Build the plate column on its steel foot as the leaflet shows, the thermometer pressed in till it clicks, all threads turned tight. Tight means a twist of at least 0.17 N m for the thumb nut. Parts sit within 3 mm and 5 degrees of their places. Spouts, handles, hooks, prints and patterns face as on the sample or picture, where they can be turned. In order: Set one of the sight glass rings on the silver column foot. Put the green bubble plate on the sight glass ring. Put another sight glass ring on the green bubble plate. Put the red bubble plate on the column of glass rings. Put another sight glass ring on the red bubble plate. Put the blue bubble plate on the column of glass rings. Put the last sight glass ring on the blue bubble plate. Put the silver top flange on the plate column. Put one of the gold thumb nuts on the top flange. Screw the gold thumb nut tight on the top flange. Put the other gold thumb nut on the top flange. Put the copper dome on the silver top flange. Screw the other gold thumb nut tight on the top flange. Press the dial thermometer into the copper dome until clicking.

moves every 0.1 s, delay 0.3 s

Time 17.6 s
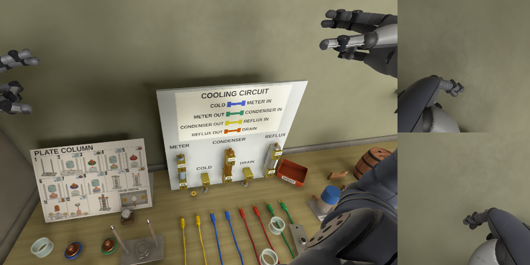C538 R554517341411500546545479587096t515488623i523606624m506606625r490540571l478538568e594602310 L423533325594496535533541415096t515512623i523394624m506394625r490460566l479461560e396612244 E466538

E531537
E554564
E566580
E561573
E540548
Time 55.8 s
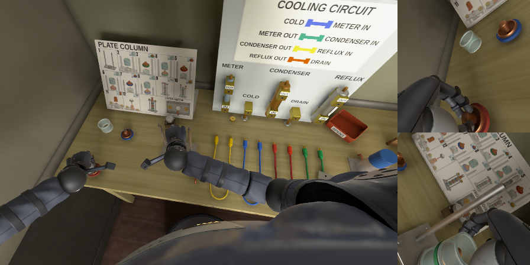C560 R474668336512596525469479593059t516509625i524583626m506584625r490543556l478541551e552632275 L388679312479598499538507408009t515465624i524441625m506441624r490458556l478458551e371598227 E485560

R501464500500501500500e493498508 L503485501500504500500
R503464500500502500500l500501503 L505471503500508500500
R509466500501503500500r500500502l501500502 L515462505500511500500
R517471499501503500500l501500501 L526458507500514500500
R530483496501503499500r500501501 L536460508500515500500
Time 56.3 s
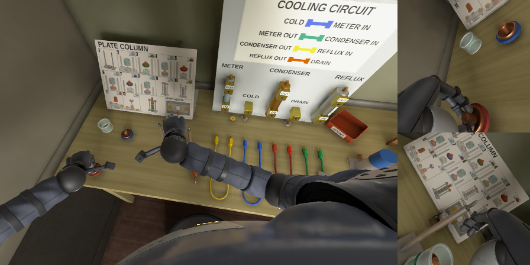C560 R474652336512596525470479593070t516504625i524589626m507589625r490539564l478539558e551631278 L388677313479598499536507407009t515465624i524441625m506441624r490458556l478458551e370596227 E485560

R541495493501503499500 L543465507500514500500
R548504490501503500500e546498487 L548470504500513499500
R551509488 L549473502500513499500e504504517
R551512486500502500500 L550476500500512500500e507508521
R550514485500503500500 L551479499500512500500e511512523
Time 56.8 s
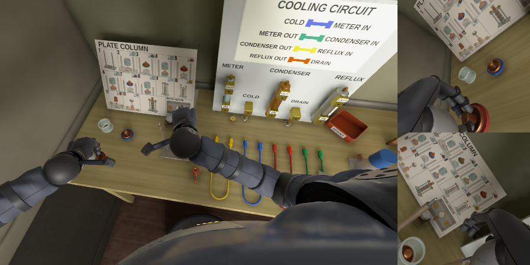C560 R486640335514595526474478594070t516504625i524589626m507589625r490540566l479539560e558630278 L404656316479598505512507401009t515465623i524441625m506441624r490458556l478458551e367591229 E485560

R550515485 L552481499500512499500e514514525
R550515484500502499500 L553483500500511499500e518516528
R550516483500502499500 L553485502500511499500e521516532
R550516483501502500500 L553488503499513499500t500487496m500507497r500499499l500500499
R550515482501502500500 L553492508499514500500
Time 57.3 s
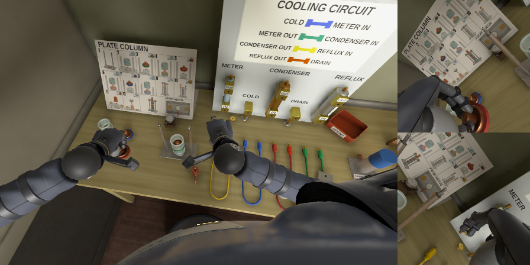C560 R514646327514595526478477595070t516504625i524589626m507589625r490540566l479539560e588624266 L431644317481598509489507401009t515465623i524441625m506441624r490458556l478458551e371596240 E485560

R549515481500502500500 L551498514500515500500
R548516480500503500500 L546507523500516499500
R548516479500503499500e530451497 L538516530500516498500
R547515478500503499500e525451504 L526524531500515498500
R546515477 L515528528500514499500
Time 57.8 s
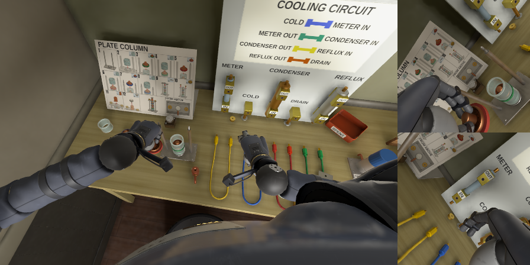C560 R541655317515595527482476595070t516504625i524589626m506589625r490540566l479539560e614602255 L460639320485598513465507407009t514465624i523441624m507441624r490457555l478458550e385604258 E485560

R545515475500503500500 L506527519500512499500
R544515473500504500500 L501522511501509499500
R540516470500505499500 L499513504501505499500
R534518468500506499500e502493501 L499505501
R521518475500506500500e499506494 Le498498502
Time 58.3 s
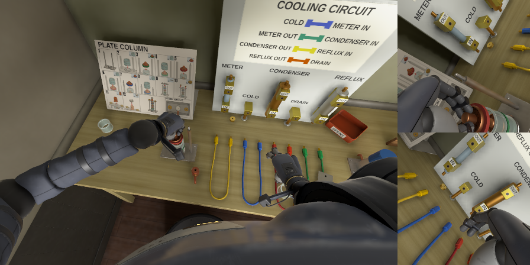C560 R567663304517595526486476596070t516504625i524589626m506589625r490540566l479539560e627576256 L474651334490598515441506420009t514465624i523441624m507441624r490457555l478458550e394605267 E485560

R508517485500506500500e497514486
R501511492 L499499500
R499504498
hold
Lt502486495i499507498
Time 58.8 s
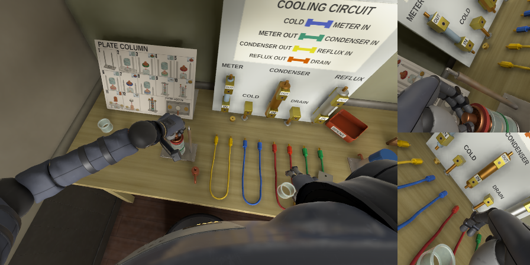C560 R581673291519595524496476597070t516504625i524589626m506589625r490540566l479539560e628574254 L474655336491598517437508423009t514465624i523441624m507441624r490457555l478458550e393604268 E485560

R500501500 L500500500
R500506500 L501504501499500501500
R499512500 L501508501499500502500
R499517500 L501509500
R500518500t499503500i500497500m500496500 L500509500
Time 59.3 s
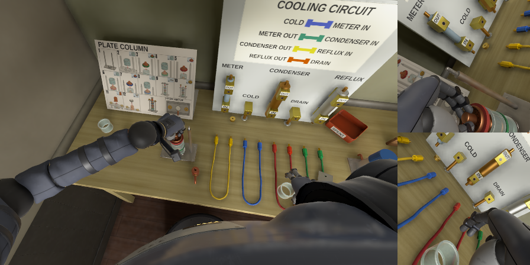C560 R581674290520595524497476597070t516504625i524589626m506589625r490540566l479539560e628575253 L473655336491598517437508422009t515465624i524441625m507441624r490457555l478458550e393604268 E485560

R500517500t499504500i500496500m500495500
R499515500m500495500
R500509500t500503500i500496500m500495500
Rt500503500i500496500m500495500
Rt500503500i500496500m500495500
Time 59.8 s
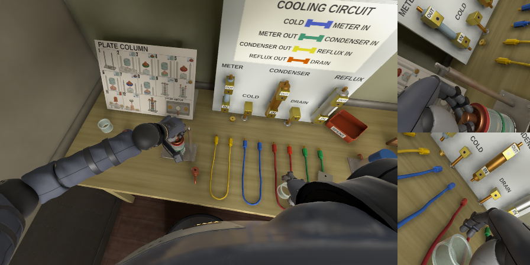C560 R581682291520595524497476597065t515506625i524586626m506586625r490540566l479539560e625582248 L474659336490598516437506422009t515465624i524441625m507441624r490457555l478458550e395606268 E485560

Rt500504500i500495500m500495500
Rt500504500i500495500m500495500
Rt500499500i500495500m500499500
Ri500494500
Rt500503500i500499500m500498500
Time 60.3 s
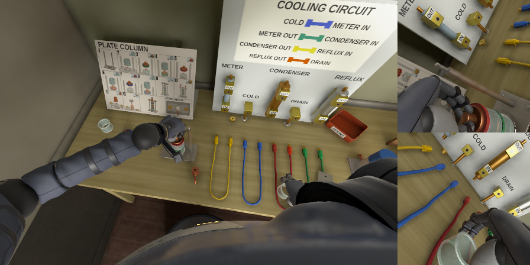C560 R581685291520595524496476597054t515510625i524580626m506579625r490540566l479539560e624584247 L474659336490598516437506422009t515465624i524441625m507441624r490457555l478458550e395606268 E485560

R500498500t501512499i500497499m500495499r500500499l500500499
R500496500t501519498i499495499m500492498r500500497l500500497
R500492500t501519498i499492499m500491498l501500497
R500488500t501519497i499490498m500490497r500500497
R500491500m500489497r500500497l501501497
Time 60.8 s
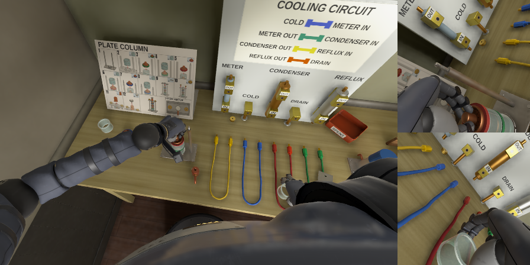C560 R581684291520595524497476597051t515511625i524576626m506577626r490540565l479539559e624583247 L474659336490598516437506422009t515465624i524441625m507441624r490457555l478458550e395606268 E485560

hold
Ri499491499m499491498r500500497l500500498
Rr500501497l500500498
L500501500t501490497i499506498m499505498
Lt500496499i500502499m500502499
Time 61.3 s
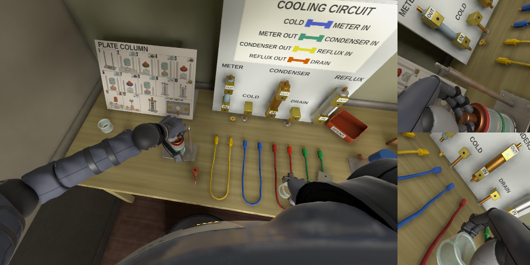C560 R581681291520595524497476597049t515512624i524575625m507575625r490540561l479540555e626580249 L474659336490598516437506422009t515465624i524441625m507441624r490457555l478458550e395606268 E485560

R499498500r499501498l500501499 Lt500501500i500499500m500499500
R496489505 L500500499t500502500i500498500m500498500
R492480513500501500500 Lt500503500i500496500m500497500
R484476525r500502499l500501499 L499498500t500504500i500496500m500496500
R476476536 L499495501t500504500i500496500m500496500r500502502l501501502
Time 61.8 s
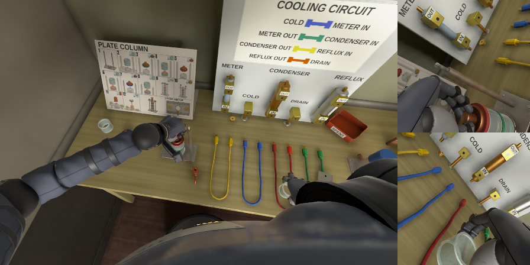C560 R581681291520595524497476597049t515512624i524575625m506575625r490541557l479540552e626580249 L474659336490598516437506422011t514466624i524440625m507440624r490457555l478458550e395606268 E485560

R471478541499500500500 L499486501t501506500i500495500m500494500r500501504l500501503
R469479541e492519510 L500476500m500495501r500502507l501502506
R468480540e489525510 L499465501500497500500i500497501l500501503
R467480538e485530510 L497458502500494500500r500501502
R465480537500499500500 L493454504500492500500r500500502l500500502
